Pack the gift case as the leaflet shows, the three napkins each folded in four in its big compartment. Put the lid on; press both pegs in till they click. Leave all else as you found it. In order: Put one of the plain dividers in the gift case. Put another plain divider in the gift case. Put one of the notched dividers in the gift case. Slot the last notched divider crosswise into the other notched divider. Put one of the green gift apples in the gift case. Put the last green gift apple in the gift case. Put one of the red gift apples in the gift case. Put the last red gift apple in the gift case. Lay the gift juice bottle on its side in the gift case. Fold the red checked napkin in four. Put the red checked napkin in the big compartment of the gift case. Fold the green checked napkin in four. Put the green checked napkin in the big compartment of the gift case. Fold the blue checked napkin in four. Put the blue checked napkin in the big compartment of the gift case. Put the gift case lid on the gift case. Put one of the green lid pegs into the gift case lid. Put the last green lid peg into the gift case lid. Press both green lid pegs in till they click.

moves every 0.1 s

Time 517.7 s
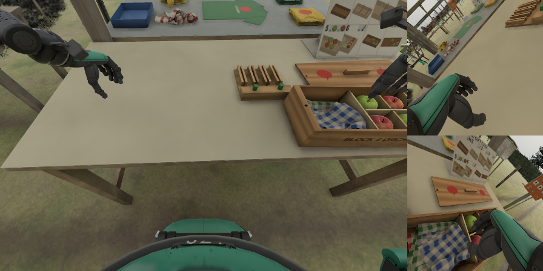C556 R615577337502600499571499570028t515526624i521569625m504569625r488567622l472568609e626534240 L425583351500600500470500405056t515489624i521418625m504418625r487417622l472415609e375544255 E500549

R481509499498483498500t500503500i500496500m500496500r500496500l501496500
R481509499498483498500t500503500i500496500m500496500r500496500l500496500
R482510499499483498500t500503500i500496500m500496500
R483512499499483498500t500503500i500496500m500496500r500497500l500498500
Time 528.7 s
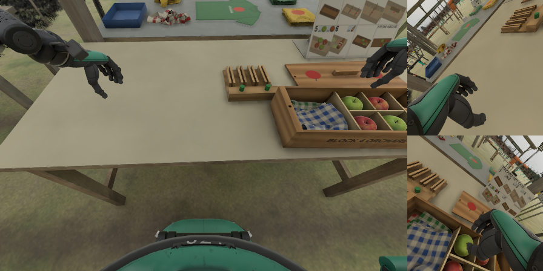C557 R624570344500600500508500600031t515524624i521570626m504570625r488571622l472572609e629529237 L431579349500600500469500405056t515489624i521418625m504418625r487417622l472415609e378539254 E500549

B504450501
B504445500
B505441500
B505437501
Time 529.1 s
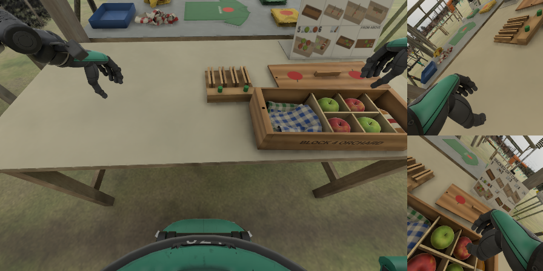C557 R624571347500600500506500600031t515524624i521570626m504570625r488571622l472572609e630530240 L431579348500600500471500404056t515489624i521418625m504418625r487417622l472415609e379540251 E500549

B505434501
B505432501
B505431500
B506430501
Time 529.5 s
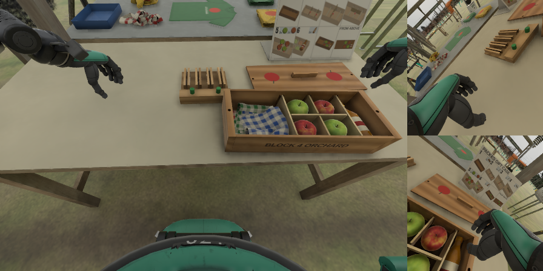C556 R623569344500600500508500600031t515524624i521570626m504570625r488571622l472572609e628527236 L430577348500600500469500405056t515489624i521418625m504418625r487417622l472415609e376537252 E500549

B505430501
B505431501
B505433500
B505435501
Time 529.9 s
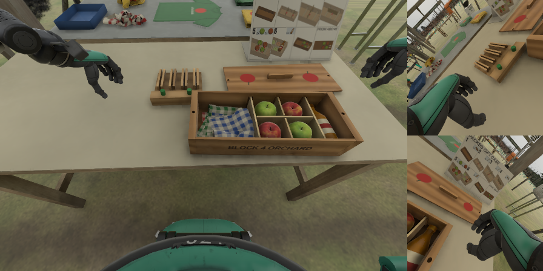C556 R622571345500600500508500600031t515524624i521570626m504570625r488571622l472572609e626529238 L429579351500600500469500405056t515489624i521418625m504418625r487417622l472415609e374539256 E500549

B505438501
B504443501
B504448500
B503453500
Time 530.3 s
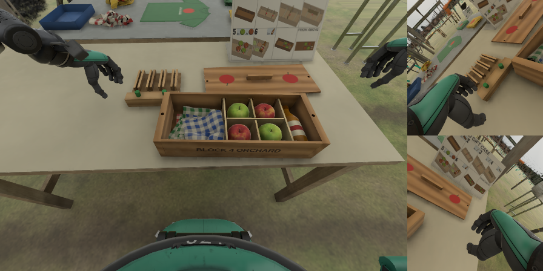C557 R623572348500600499507501600031t515524624i521570626m504570625r488571622l472572609e629530240 L430580351499600500470500405056t515489624i521418625m504418625r487417622l472415609e377540255 E500549

B503458500
B503465501
B503472501
B502479500
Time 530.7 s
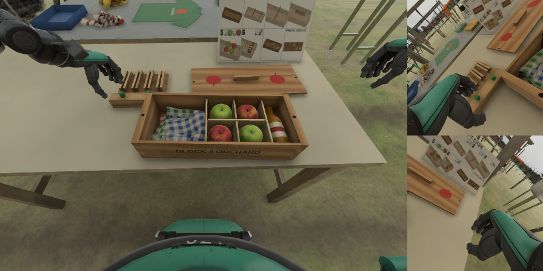C557 R624571344500600499507501600031t515524624i521570626m504570625r488571622l472572609e630529236 L431579348499600500469500405056t515489624i521418625m504418625r487417622l472415609e378540253 E500549

B501486500
hold
hold
hold
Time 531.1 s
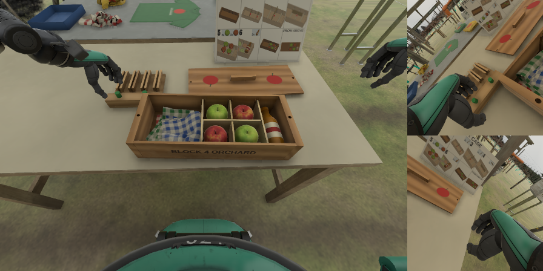C556 R621569347500600500508500600031t515524624i521570626m504570625r488571622l472572609e628527239 L428577352500600500469500405056t515489624i521418625m504418625r487417622l472415609e377537257 E500549

hold
hold
hold
R496500503t500499500i500501500m500501500r500501500l500501500
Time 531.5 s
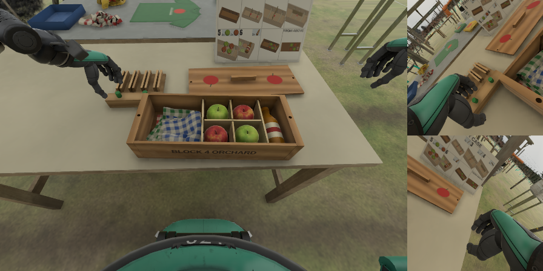C556 R621569347500600499508501600031t515524624i521570626m504570625r488571622l472572609e628527239 L428577352500600500469500405056t515489624i521418625m504418625r487417622l472415609e377537257 E500549

R490500506t500498500i500502500m500502500r500502500l500502500
R481500513500499500500
R474501518500498500500t501498500m500502500l500502500
R466502524500498500500i500501500m500501500r500501500l500501500
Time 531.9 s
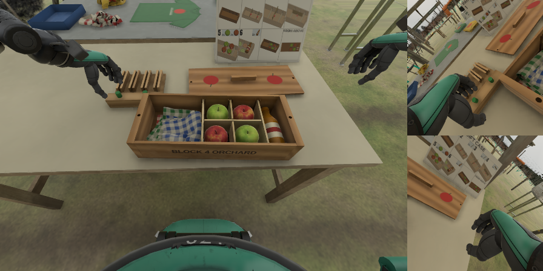C556 R613569352500600499506501600035t515522624i521572626m504572625r488572622l472575609e628528245 L428577352500600500469500405056t515489624i521418625m504418625r487417622l472415609e377537257 E500549

R461503527500498500500t500498500i500502500m500501500r500501500l500501500
R458502528i500501500m500501500r500501500l500501500
R459502528501498500500t500498500i500501500m500502500r500502500l500502500
R459501528501498500500i500501500m500501500
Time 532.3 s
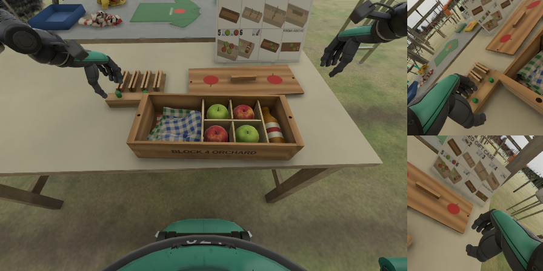C556 R597570364500600500504500600039t515520624i521573626m504574625r488574622l472576609e624530258 L428577352500600500469500405056t515489624i521418625m504418625r487417622l472415609e377537257 E500549

R459502528501498500500m500501500
R460503528500498500500i500501500e481500534
R461505526500498500500t500499500i500501500m500501500l500501500
R462507524501498500500
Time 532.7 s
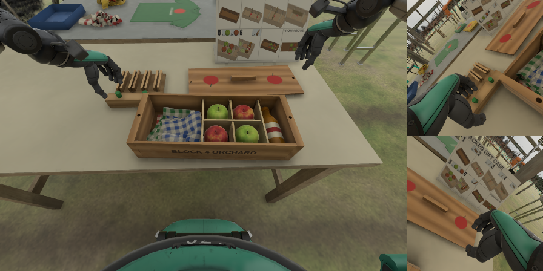C556 R581572375500600499501501600041t515519624i521575626m504575625r488575622l472577609e616531272 L428577352500600500469500405056t515489624i521418625m504418625r487417622l472415609e377537257 E500549

R463510522501498500500t500499500i500501500m500501500r500501500
R465513521501498500500
R465514521500498500500t500499500l500501500
R465515520500498500500
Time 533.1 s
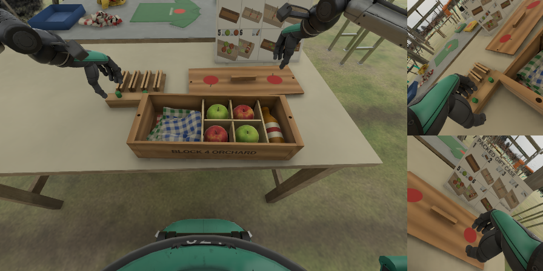C556 R567577384500600499498501600042t515518624i521575626m504575625r487576622l472578609e607533283 L428577352500600500469500405056t515489624i521418625m504418625r487417622l472415609e377537257 E500549

R465514520t500499500i500501500m500501500r500501500
R466514519501498500500
R467514519501498500500e472503520
R469515518e472502518
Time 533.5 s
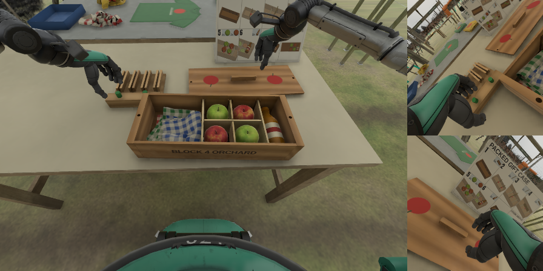C556 R554583392500600500496500600044t515518624i521576626m504576625r487577622l472578609e596535291 L428577352500600500469500405056t515489624i521418625m504418625r487417622l472415609e377537257 E500549

R473514516501499500500
R479515512
R486516508500499500500
R491516505
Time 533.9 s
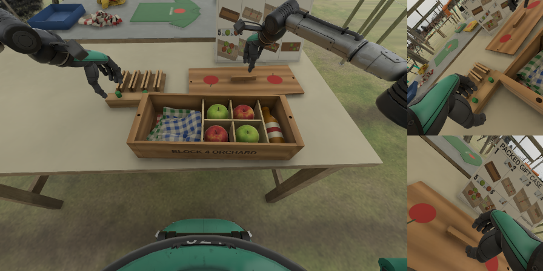C556 R546589396500600500494500600044t515518624i521576626m504576625r487577622l472578609e587537296 L428577352500600500469500405056t515489624i521418625m504418625r487417622l472415609e377537257 E500549

R495515503
R497514501
R498512501
R498509501
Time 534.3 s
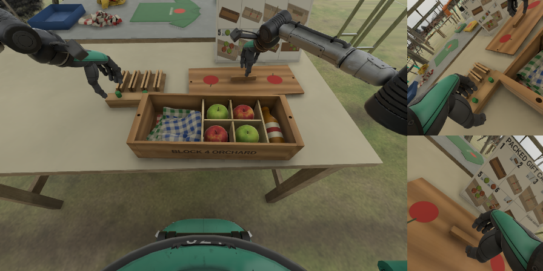C556 R544595397500600500494500600044t515518624i521576626m504576625r487577622l472578609e584540297 L428577352500600500469500405056t515489624i521418625m504418625r487417622l472415609e377537257 E500549

R498506501
hold
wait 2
Rt500502500i500498500m500498500r500498500l500498500
R501501500t501504500i500497500
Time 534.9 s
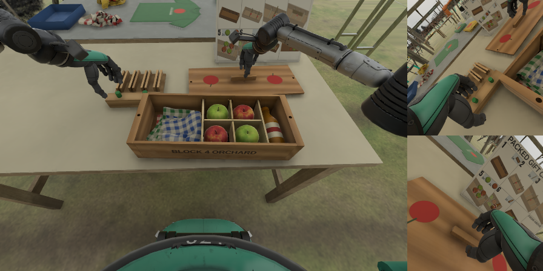C556 R544596397500600500494500600042t515519624i521575626m504575625r487576622l472577609e584541297 L428577352500600500469500405056t515489624i521418625m504418625r487417622l472415609e377537257 E500549

R500502500t500502500m500498500r500498500
R500504500t500502500i500498500r500497500l500498500
R500504500t500507499i500496499m500497499
R500505500t500499500i500499500m500499500r500498500l500497500
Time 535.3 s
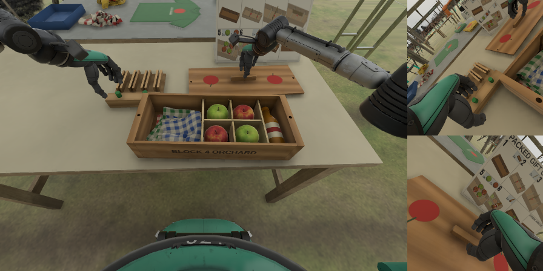C556 R544598397500600500494500600033t515524624i521571625m504573625r487572622l472575609e583541297 L428577352500600500469500405056t515489624i521418625m504418625r487417622l472415609e377537257 E500549

R500506500t500503500i500497500m500498500r500499500
R499506500t500500501i500499500r500498500
R499506501t500502500m500499500l501499500
R499506501t500499500
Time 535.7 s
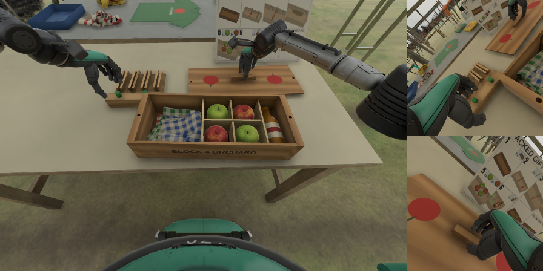C556 R544600398500600500494500600032t515524624i521570625m504572625r488571622l472573609e583542297 L428577352500600500469500405056t515489624i521418625m504418625r487417622l472415609e377537257 E500549

R500505500t500499500m500498500
R500504499
R500502500
R500502500
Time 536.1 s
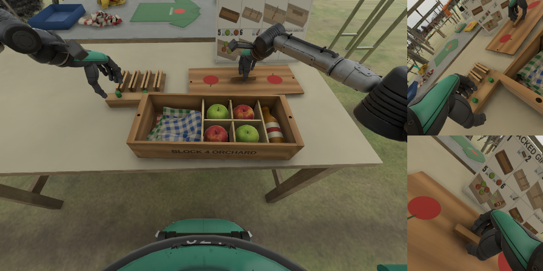C556 R544602398500600500494500600032t515523624i521570625m504570625r488570622l473573609e582543297 L428577352500600500469500405056t515489624i521418625m504418625r487417622l472415609e377537257 E500549

Rt500501500
hold
hold
Rt500503500i500497500m500496500r500496500l500497500
Rt500505500i500496500m500495500r500495500l500496500
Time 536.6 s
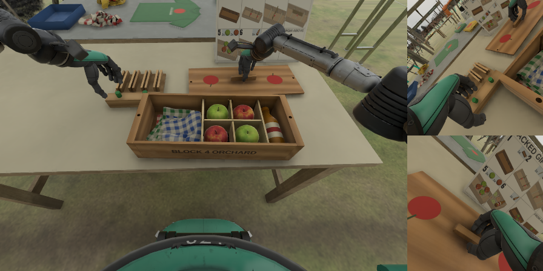C556 R544602398500600500494500600028t515525624i521568625m504568625r488568622l473571609e582543297 L428577352500600500469500405056t515489624i521418625m504418625r487417622l472415609e377537257 E500549

Ri500496500m500495500r500495500l500495500
Rt500504500i500496500m500495500r500495500l500495500
Rt500504500i500496500m500495500r500495500l500495500
Rt500504500i500496500m500495500r500495500l500495500
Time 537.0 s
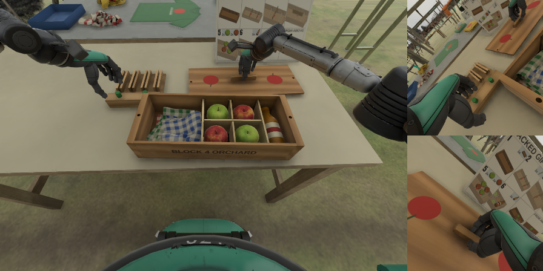C556 R544602398500600500494500600018t515530625i521563625m504561625r488562622l473565609e582543297 L428577352500600500469500405056t515489624i521418625m504418625r487417622l472415609e377537257 E500549

Rt500499500i500496500m500495500r500494500l500495500
Ri500496500m500500499r500494500l500495500
Ri500496500m500501499r500500499l500495500
Ri500495500m500501500l500494500
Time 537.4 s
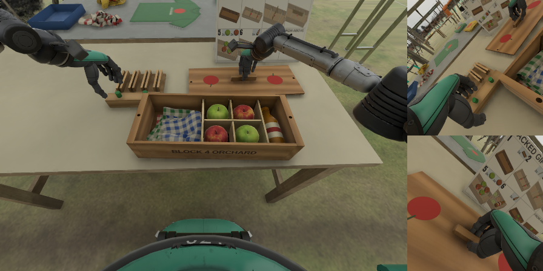C556 R544602398500600500494500600017t515528625i521559625m504561625r487559622l472558609e582543297 L428577352500600500469500405056t515489624i521418625m504418625r487417622l472415609e377537257 E500549

Rt500504499i500498500r500499499
Rt502525492i499489496m500494498l500500499
Rt505543480i498479490m501489495r501495498l500502500
Rt507550469i498473485m501487493r501493497
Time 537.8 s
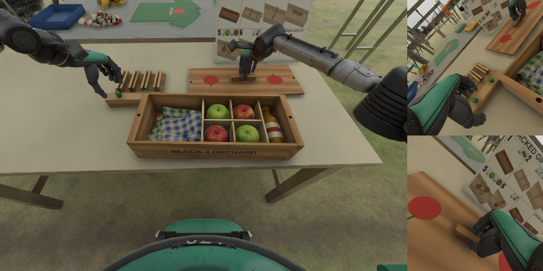C556 R544602398500600500494500600012t515532624i519558625m504559625r488559621l472557609e582543297 L428577352500600500469500405056t515489624i521418625m504418625r487417622l472415609e377537257 E500549

Rt508548470i500472484r501492497
Rt508549470i500470484m500485493l500498500
Rt507548470
Rm501485493
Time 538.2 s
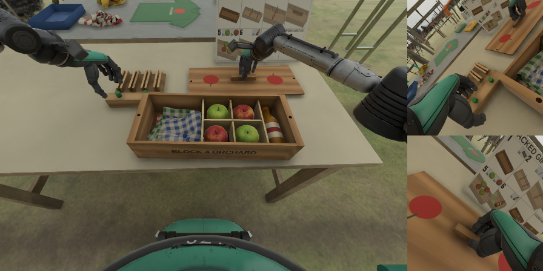C556 R544602398500600500494500600011t515532624i521559625m502559625r488559621l472555609e582543297 L428577352500600500469500405056t515489624i521418625m504418625r487417622l472415609e377537257 E500549

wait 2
R500499500
R500498500
R500497500
R500495500501501500500
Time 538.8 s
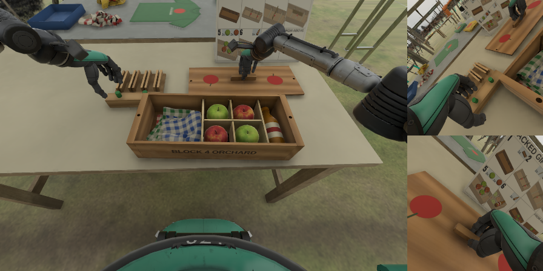C556 R544602398500600500494500600011t516533624i521559625m503559625r488558621l472555609e582543297 L428577352500600500469500405056t515489624i521418625m504418625r487417622l472415609e377537257 E500549

R500494499
R500492499
R500491499
R500489500t504548470i498468483
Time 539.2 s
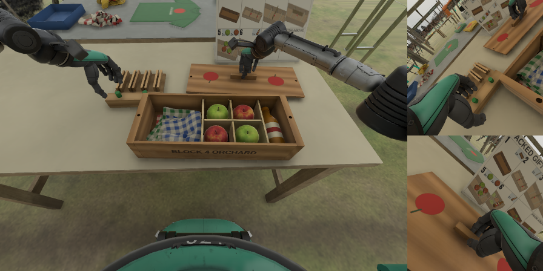C556 R544600397500600501495499600011t518533624i521559626m504558625r488557621l472555609e583542297 L428577352500600500469500405056t515489624i521418625m504418625r487417622l472415609e377537256 E500549

R500487500
R500485500
R500483499
R500483499
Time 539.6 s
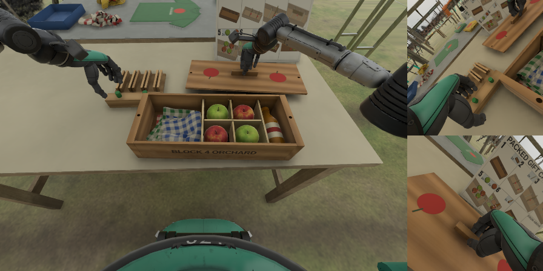C556 R544595398500600501495499600011t518533624i520559626m503558625r488556621l472555609e584541297 L428577352500600500469500405056t515489624i521418625m504418625r487417622l472415609e377537256 E500549

R500484499e502490501
R500486499
R500489499t503547470
R500492499
